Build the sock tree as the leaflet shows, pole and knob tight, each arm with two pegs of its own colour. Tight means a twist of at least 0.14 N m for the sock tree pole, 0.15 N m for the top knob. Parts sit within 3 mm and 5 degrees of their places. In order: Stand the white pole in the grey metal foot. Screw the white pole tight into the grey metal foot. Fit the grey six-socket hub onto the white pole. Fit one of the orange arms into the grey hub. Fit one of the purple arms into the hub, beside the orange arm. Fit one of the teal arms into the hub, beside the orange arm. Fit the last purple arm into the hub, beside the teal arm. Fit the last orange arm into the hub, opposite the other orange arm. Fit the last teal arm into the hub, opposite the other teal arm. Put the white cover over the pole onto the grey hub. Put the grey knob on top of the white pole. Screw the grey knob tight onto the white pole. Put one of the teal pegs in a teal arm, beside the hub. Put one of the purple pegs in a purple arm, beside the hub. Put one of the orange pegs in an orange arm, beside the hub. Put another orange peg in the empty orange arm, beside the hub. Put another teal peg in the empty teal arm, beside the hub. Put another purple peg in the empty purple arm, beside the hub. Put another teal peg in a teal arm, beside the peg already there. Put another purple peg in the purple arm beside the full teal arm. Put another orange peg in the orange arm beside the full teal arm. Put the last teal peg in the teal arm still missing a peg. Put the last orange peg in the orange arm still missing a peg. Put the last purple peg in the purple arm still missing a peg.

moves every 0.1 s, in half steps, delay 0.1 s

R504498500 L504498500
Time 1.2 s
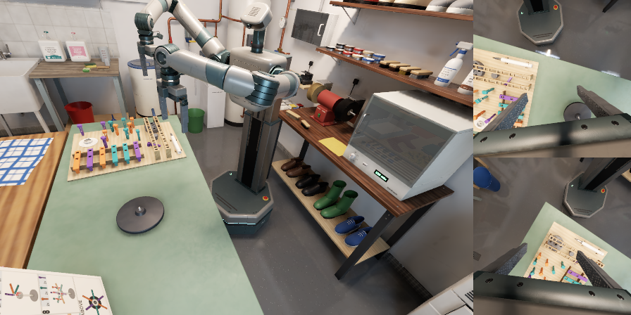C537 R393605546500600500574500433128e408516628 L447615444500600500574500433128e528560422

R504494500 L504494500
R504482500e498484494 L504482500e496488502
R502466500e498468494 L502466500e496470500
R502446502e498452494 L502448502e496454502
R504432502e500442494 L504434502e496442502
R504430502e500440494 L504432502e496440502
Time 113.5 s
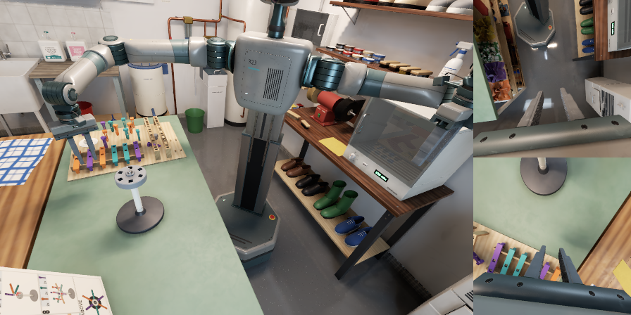C537 R362647414500600501423501436034e378560494 L644583368501600501591499541044e696552424

R374566578500534502500
R376568578498536500500
R396564565498530502500
R423558548498524502500
R455546529500514502500
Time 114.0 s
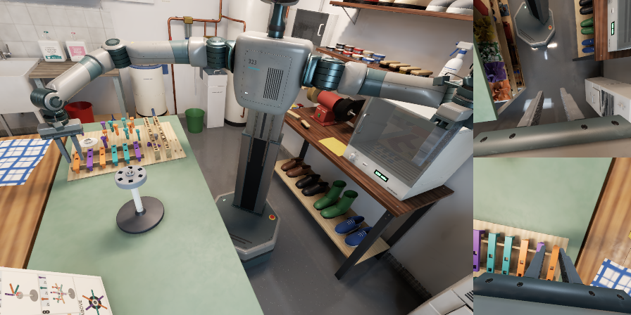C537 R340660427501600500412501453034e378565498 L644583368501600501591499541044e696552424

R480528515
hold
hold
hold
hold
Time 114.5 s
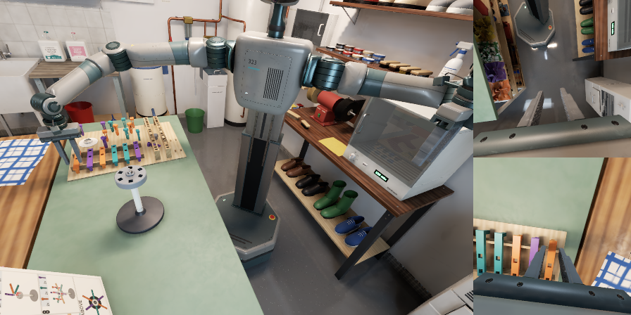C537 R339663428500600500411500455034e378566497 L644584368501600501591499541044e696552424

hold
hold
R502498500
R502498498
hold
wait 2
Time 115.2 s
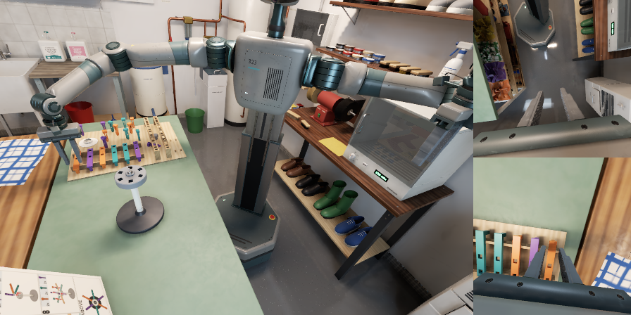C537 R339663427500600500411500455034e378566497 L644584368501600501591499541044e696552424

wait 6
R502510502
R502524502
R502536502
R500536504
R500524502
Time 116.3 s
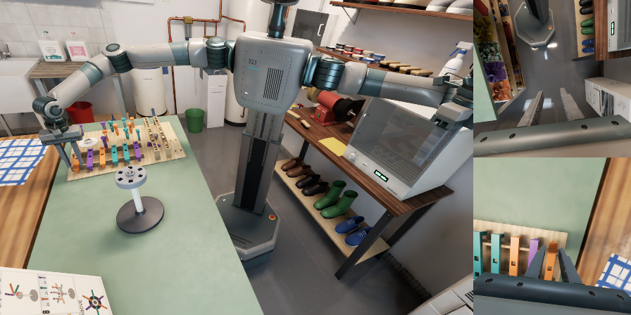C537 R339668427500600500411500455034e379569496 L644584368501600501591499541044e696552424

R500512502
hold
R502500502498500500479
R502498502
hold
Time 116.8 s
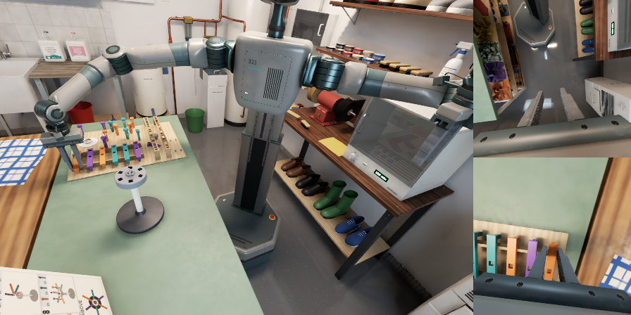C537 R339670428500600500411500455021e379569496 L644584368501600501591499541044e696552424

hold
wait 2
R500470502
R506440498500498500500
R531414481500488500500
R565406462500476500500
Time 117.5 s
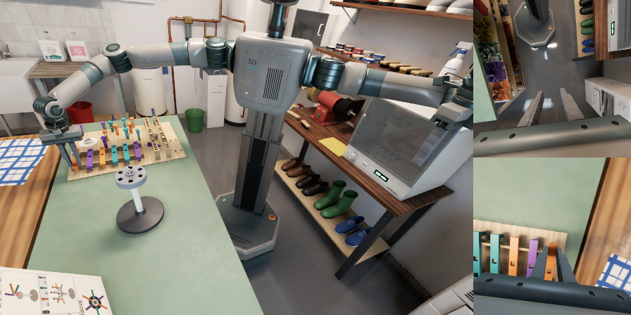C537 R341661426500600499412500452021e378567498 L644583368501600501591499541044e696552424

R598408439500464500500e498464492
R618412425500456500500e499464476
R630414418502454500500
R634418416502452500500
R636416416502452500500
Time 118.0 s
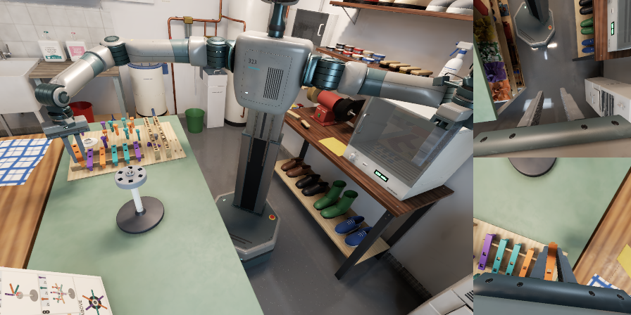C537 R365644410499600500430499428021e378560494 L644584368501600501591499541044e696551424

R634416416500452498500
R636416416500452498500e514472420 Le498500494
R634416414500452498500
R634416414500452500500
R634416416500452500500
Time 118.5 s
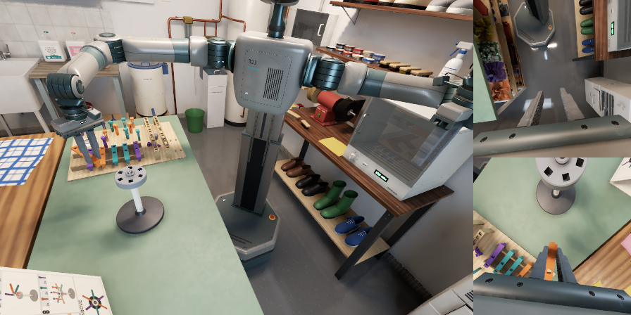C537 R389629394499600500455499411021e381555479 L644584368501600501591499541044e696552424

R634418418500452500500e535468395
R628426422500454498500e541464393
R602450437500462498500
R573480456500470498500
R539498477
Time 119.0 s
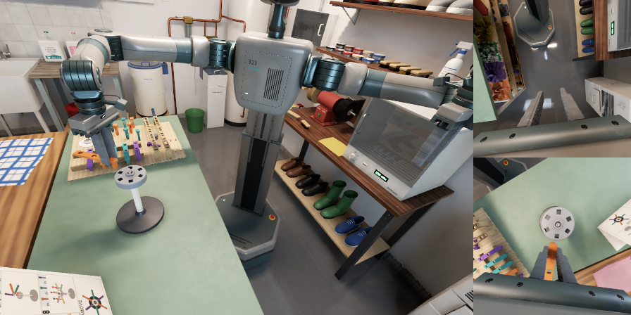C537 R412617379500600500483500401021e387549461 L644584368501600501591499541044e696552424

hold
hold
hold
hold
R500498502
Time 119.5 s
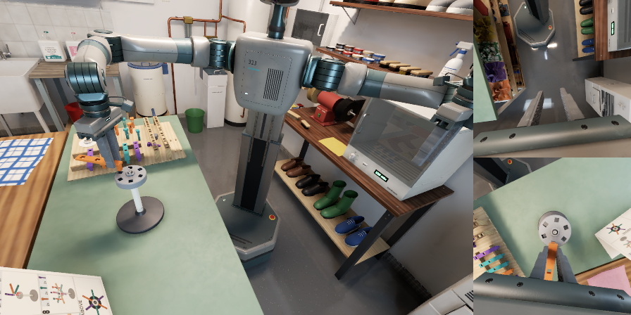C537 R414617378500600500487500401021e388549459 L644584368501600501591499541044e696552424

hold
hold
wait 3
R498508502
R498516502
R498522502
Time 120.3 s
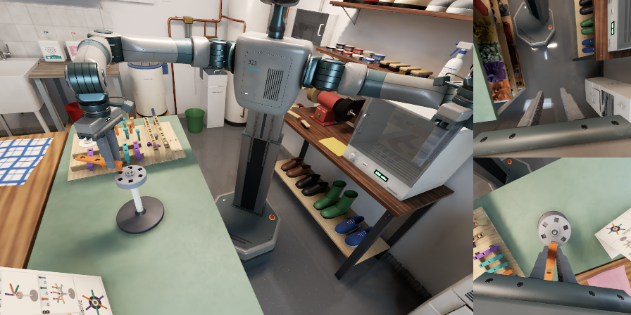C537 R414618378500600500487500401021e388550459 L644584368501600501591499541044e696552424

R498520502
hold
R498506504
hold
hold
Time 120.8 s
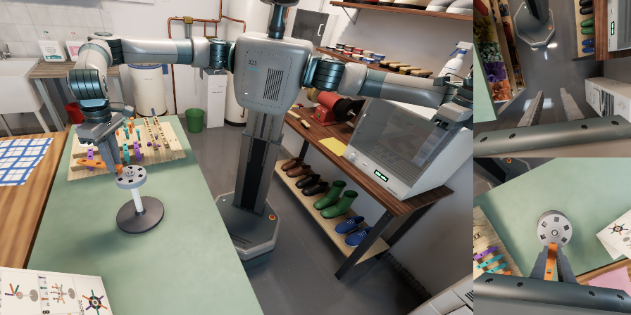C537 R414621378500600500487500401021e388551459 L644584368501600501591499541044e696552424

R500498502
hold
R500502502
R500512502
R500520504
R498524504
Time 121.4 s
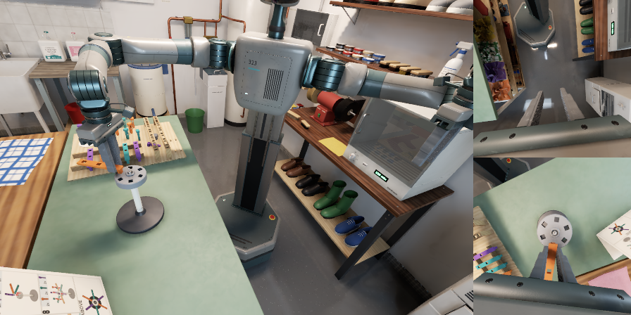C537 R414622378500600500487500401021e388552459 L644584368501600501591499541044e696552424

R498520504
R498514504
hold
hold
R500500502
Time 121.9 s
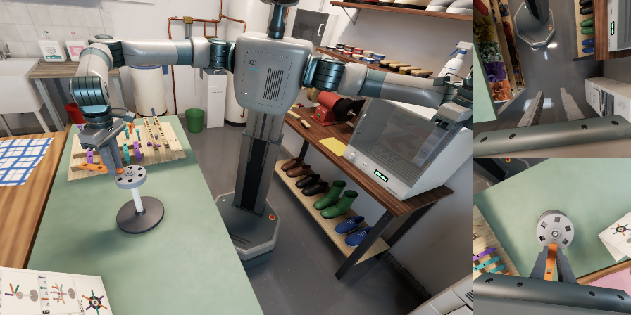C537 R414625378500600500487500401021e388553459 L644584368501600501591499541044e696552424

hold
R500500502500500502515
hold
hold
R498498502500500500500
R498494502
